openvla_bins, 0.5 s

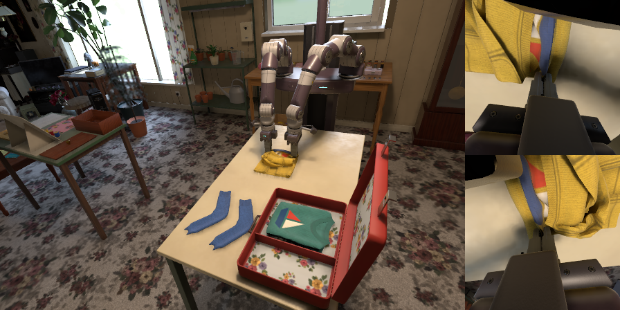R 189 -28 1349, 11 83 55, -44 53 -72, 6. L 313 -9 1300, 12 83 55, 44 -54 72, 6. Base. Camera 770, -11 -83 -54

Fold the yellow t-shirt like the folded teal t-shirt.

123 142 122 128 128 128 18 123 143 123 128 128 128 15 128 128 128
